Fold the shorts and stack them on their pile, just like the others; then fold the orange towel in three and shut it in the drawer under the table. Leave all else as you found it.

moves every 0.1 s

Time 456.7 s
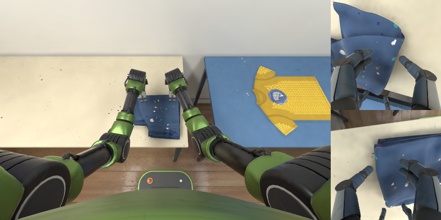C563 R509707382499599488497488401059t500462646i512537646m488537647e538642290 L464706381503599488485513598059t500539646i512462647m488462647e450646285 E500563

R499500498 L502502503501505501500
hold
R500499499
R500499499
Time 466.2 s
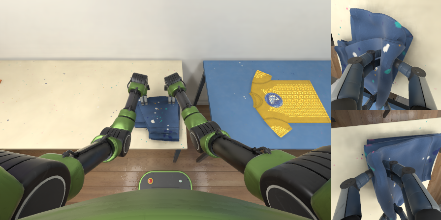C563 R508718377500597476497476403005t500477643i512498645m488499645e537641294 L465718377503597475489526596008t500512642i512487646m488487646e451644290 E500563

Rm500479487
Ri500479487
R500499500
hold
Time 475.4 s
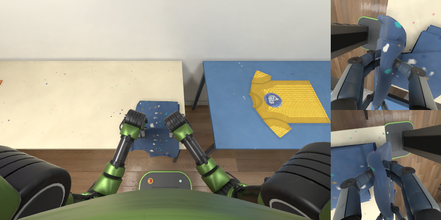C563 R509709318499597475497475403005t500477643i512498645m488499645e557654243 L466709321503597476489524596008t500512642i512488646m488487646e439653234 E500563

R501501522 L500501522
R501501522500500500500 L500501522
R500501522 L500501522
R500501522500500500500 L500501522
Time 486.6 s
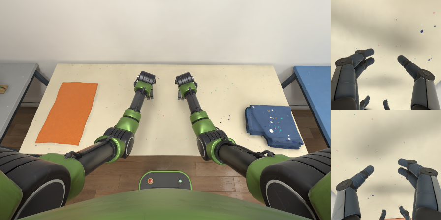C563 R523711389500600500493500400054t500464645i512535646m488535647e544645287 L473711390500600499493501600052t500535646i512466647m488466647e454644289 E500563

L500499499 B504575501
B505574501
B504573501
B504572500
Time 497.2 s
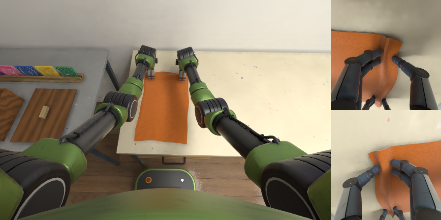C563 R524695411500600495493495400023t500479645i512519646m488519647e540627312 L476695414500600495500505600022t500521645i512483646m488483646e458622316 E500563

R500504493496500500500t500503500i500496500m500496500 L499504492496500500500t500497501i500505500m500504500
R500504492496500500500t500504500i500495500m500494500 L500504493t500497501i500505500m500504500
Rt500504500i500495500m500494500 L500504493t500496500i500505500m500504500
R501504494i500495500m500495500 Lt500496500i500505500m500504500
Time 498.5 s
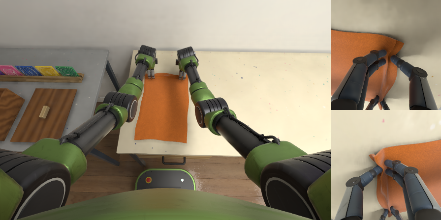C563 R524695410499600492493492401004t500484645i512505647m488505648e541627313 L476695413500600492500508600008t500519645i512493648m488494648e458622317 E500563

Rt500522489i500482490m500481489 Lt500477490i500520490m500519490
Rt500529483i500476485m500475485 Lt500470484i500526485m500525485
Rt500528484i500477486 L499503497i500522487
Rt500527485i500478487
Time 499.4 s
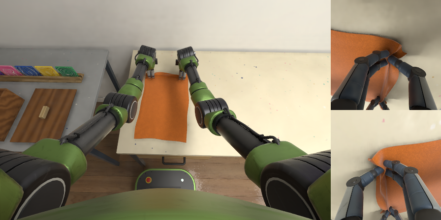C563 R524695409500600492493492401000t500487643i512503646m488503646e540627312 L476695412500600492500508600000t500513643i512499645m488499645e458623315 E500563

R500488494502500500500 L500487494502500500500t500476487
R500484492503500500500 L500483493503500500500
R500482491504500500500 L500481492504500500500
R500482491504500499500 L499482491504500500500
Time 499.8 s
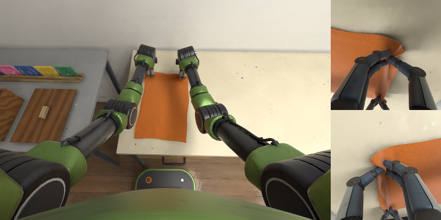C563 R524691407499600495493495400000t500488643i512503646m488502646e541631307 L476691410500600495500505600000t500513643i512499645m488499645e458628310 E500563

R500483490504500499500 L499483490504500500500
R500485490504500499500 L499485490503500500500
R499487489504500500500 L499487489503500501500
R499488488504500500500 L499487488504500501500
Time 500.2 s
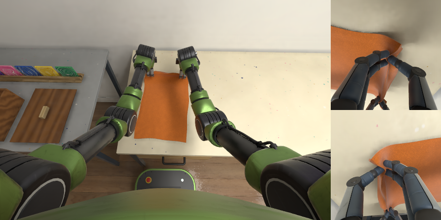C563 R524686404500600500493500400000t500488643i512503646m488502646e542635302 L476686407500600499501501600000t500513643i512499645m488499645e457633305 E500563

R499488486504500500500 L499489486504499500500
R499489484503500500500 L499489484504499500500
R499489483503500500500 L498489483504500500500
R499490482503500499500 L498490482504500500500
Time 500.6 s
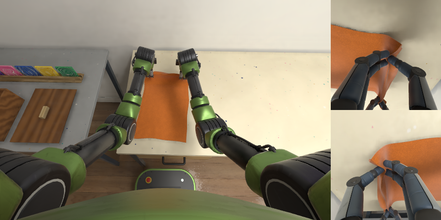C563 R523682400500600504493504400000t500488643i512503646m488502646e542639296 L476682403500600504500496600000t500513643i512499645m488499645e456638299 E500563

R499491481504501499500 L498491481503500500500
R499491481504500499500 L499492481503500500500
R499493480504500500500 L499492480504500500500
R499493480504500500500 L498493479504500500500
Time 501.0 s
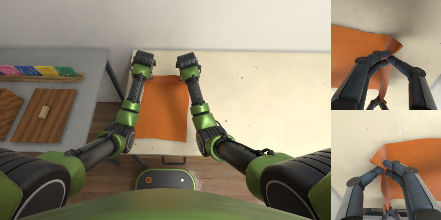C563 R523679394501600509493509401000t500488643i512503646m488502646e543643289 L475679397500600509500491600000t500513643i512500645m488499645e455642292 E500563

R499495480504500500500 L498495480504500500500
R498496480504500500500 L498496480504500500500
R499498480504500500500 L498498481504500500500
R499500481504500499500 L498500481504500500500
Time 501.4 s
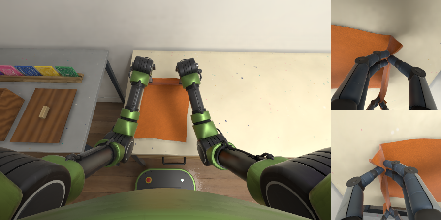C563 R523678387501599514493514401000t500488643i512503645m488502646e544647282 L475678390500599514500486599000t500513643i512500645m488499645e453646284 E500563

R499501481504500499500 L498501481504500500500
R498503480504500499500 L498503480504500500500
R499504480504500500500 L498505480504500500500
R499506480504500500500 L499506480
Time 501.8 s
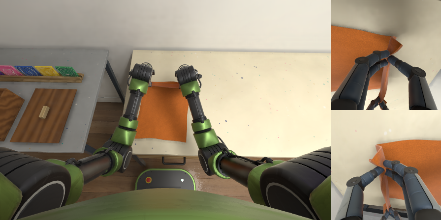C563 R522679381501598518493518402000t500487643i512503645m488502646e545650274 L474679384500598518500482598000t500513643i512500645m488499645e452649276 E500563

R499508481503500500500 L499507481503500500500
R498509481503500500500 L498508481503500500500
R498509481503500500500 L498510480503500500500
R499510480503500500500 L498510480503500500500
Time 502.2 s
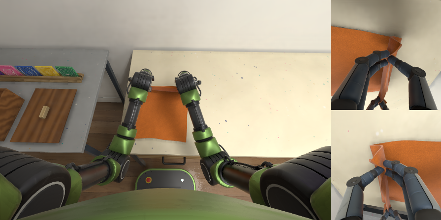C563 R522682375501598522494522403000t500487643i512502645m488502646e547652267 L474681378500598522501478598000t500513643i512500645m488499645e450652268 E500563

R499510480 L498510480503499500500
R499511480502500500500 L498511480
R499513480 L498513480502500500500
R499515480502501500500 L499515481
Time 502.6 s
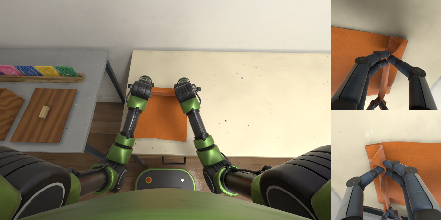C563 R521686369501597524494524403000t500487643i512502645m488502646e549653259 L473685372500597525500475597000t500513643i512500645m488499645e448653260 E500563

R499515482 L499516482
R499515483 L499516483
R499513486 L499513486
R499511489 L499511489501500500500m500520488
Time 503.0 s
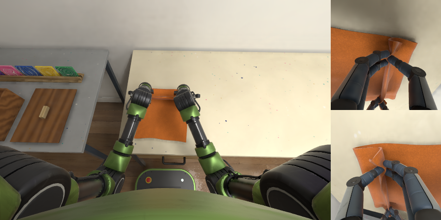C563 R521691364501597525493525404000t500487643i512502645m488502646e551654253 L473691366500597525500475597000t500513643i512500645m488499645e446654254 E500563

R500508492 L499507493
L499504495
hold
hold
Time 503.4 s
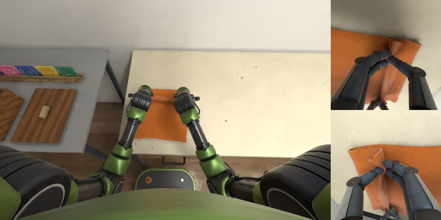C563 R521693362501597525493525404000t500487643i512502645m488502646e552654252 L473693365500597526501474597000t500513643i512500645m488499645e445654252 E500563

hold
R500499499496500500500t500523488i500482490m500481489 L500499499496500500500t500478488i500516490m500517489
R500499499492500500500t500509495i500498496m500497496 L500499499491500500500t500492496i500500497m500501497
R500498499489500500500t500490501i500519501m500519501 L500499499488500500500t500510501i500479501m500480501
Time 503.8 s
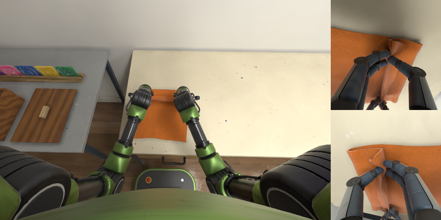C563 R521693362501598520493520402000t500488643i512505645m488504646e551654254 L473693365500598520501480598000t500512642i512497644m488497645e446654254 E500563

R500499498487500501500t500482502i500524501m500527501 L500499498487500500500t500518503i500472502m500473502
R500499497487500501500t500478503i500527501m500528501 L500499497487500500500t500522504i500471502m500471502
R500499496487500501500t500486502i500516501m500516500 L500499496487500500500t500513502i500484501m500483501
R500499496487500501500t500495501i500507500m500506500 L500499497487500500500t500504500m500493499
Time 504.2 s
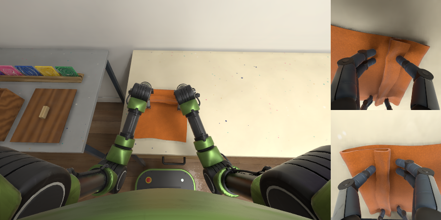C563 R521693360501600505493505400046t500468645i512530647m488531646e549653259 L473693363500600505500495600045t500532646i512470646m488469647e448653260 E500563

R500499497487500501500 L500499497486500501500m500499500
R500499498486500501500t500501500 L500499497486500500500t500499500
R499499497487500501500 L500499497487500500500i500501500
R500499497489500501500 L500499497490500500500m500501500
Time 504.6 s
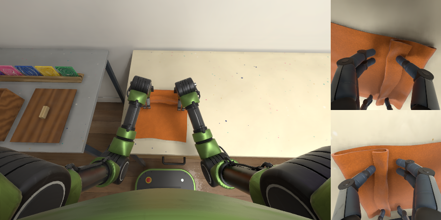C563 R520693359499599490493490401045t500468646i512530646m488531647e547652266 L473693362500599490500510599045t500532645i512470646m488469647e449652268 E500563

R500499496492500501500 L500499496492500500500
R500499495 L500499495
Rt500501500 L500500495
R500499495 L500500495
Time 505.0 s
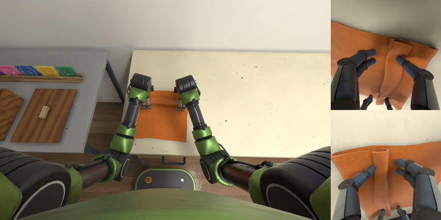C563 R520693358499599484493484402045t500468646i512530646m488531647e547651269 L473693361500599484500516599045t500531645i512470646m488470647e450651270 E500563

R500500495 L500500495
R499500493 L499500493
R499499492 L499500491
R499499489 L499499489
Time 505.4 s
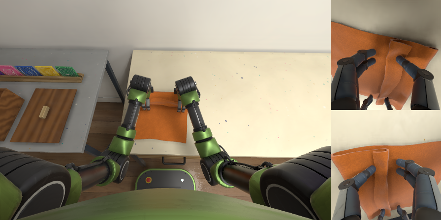C563 R520693356499599484493484402045t500469646i512530646m488531647e547652267 L472693359500599485500515599045t500531645i512470646m488470647e450652268 E500563

R500499487 L499499487
R499499485 L499499485
R499499485 L499499485
R499499485 L500500485t500499500
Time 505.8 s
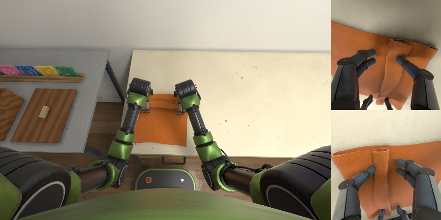C563 R520692351499599484493484401045t500469646i512530646m488531647e548653264 L472692354500599485501515599044t500531645i512470646m488470647e449653265 E500563

R499500485 L500500485
R499499485 L499500485
R499500485 L499499485
R499499485 L499499485
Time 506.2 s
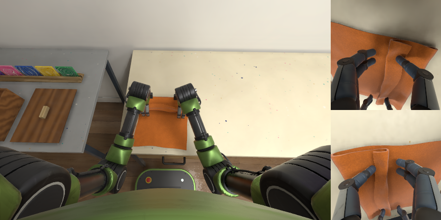C563 R520692347499599484493484401045t500469646i512530646m488531647e549653260 L472692349500599485500515599044t500531645i512470646m488470647e448653260 E500563

R499499485 L500499486
R499499485 L499500485
R499499486 L499500485
R499499486 L499499485
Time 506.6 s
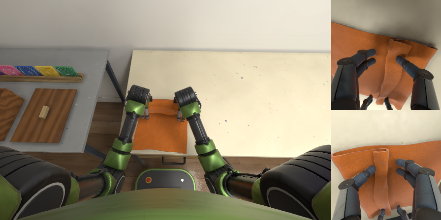C563 R519692342499599484493484401045t500469646i512530646m488531647e550654256 L472692345500599485500515599044t500531645i512470646m488470647e446654256 E500563

R500500485 L499500485
R500500487 L500499487
R500500488 L500500489
R499499491 L500500491
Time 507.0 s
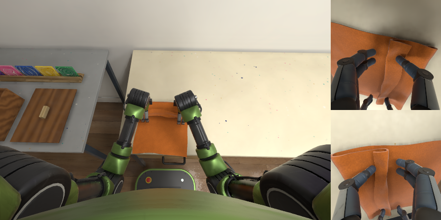C563 R519692338499599484493484401045t500469646i512530646m488531647e552654252 L472692341500599485501515599044t500531645i512470646m488470647e445654253 E500563

R499499493 L499499493
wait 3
L500500499
Lt500500501
hold
R500498499t500509500i500492500m500491500 L500499499t500492500i500508500m500509500
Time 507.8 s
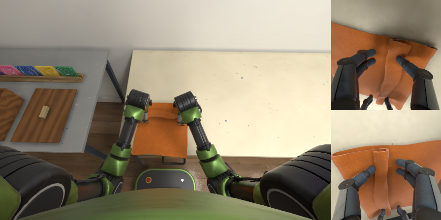C563 R519692337499599484493484402045t500469646i512530646m488531647e552654251 L471692340500599484500516599044t500531646i512470646m488470647e445654251 E500563

R500496499t500503500i500498500m500498500 L500497499t500496499i500502500m500503500
R500494499t500513496i500490498m500490498 L500494499t500485496i500510498m500511498
R500491500t500505500i500495500m500495500 L500491500t500494500i500505500m500505500
R500489501 L500489501m500505500
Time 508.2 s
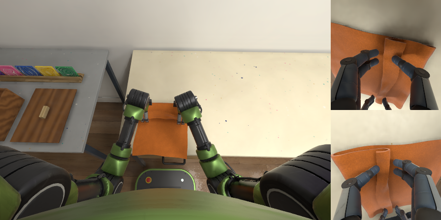C563 R519691337499599484493484402029t500478644i512524646m488524646e552654252 L471691340500599484500516599028t500522644i512477646m488477646e445654251 E500563

R500488502t500501502i500497501m500497501 L500488502t500500502i500503501m500503501
R500490503t500502500i500498500m500498500 L500490503t500495498i500503499m500504499
R500494505t500514495i500489497m500489497 L501493506t500484494i500511497m500512496
R500498508499500500500t500501500i500498500m500498500 L502497513499500500500t500501500i500501500m500501500
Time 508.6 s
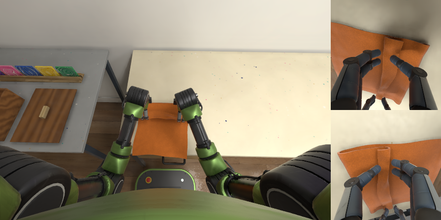C563 R519687338499599484493484402019t500483645i512519646m488519646e551654253 L471687341500599484500516599015t500515644i512482645m488484645e446654253 E500563

R499501512t500505498i500496499m500495498 L502500521t500505502m500498501
R499502516498500500500t500493502i500503501m500503501 L503502526498500500500i500496502
R499502517i500502501m500503501 L503503526
R500503513 L502504521
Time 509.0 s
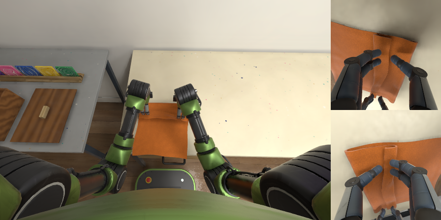C563 R519688343499598482493482402018t500482644i512517646m488517646e549654258 L472688349500598482500518598021t500519645i512482647m488482646e448653261 E500563

R500505508t500498501 L501504514
R500507504500500500500 L500506507500500500500
R499509502 L500508503
R499510502 L500511501
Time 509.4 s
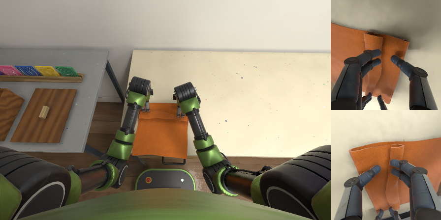C563 R519690345499598482493482402021t500480645i512518646m488518647e549653260 L473690352500598482501518598021t500520646i512481647m488482646e449652265 E500563

R500510501 L500511501
R500510501 L500510500
R500508500 L500508500
R500505499 L500505499
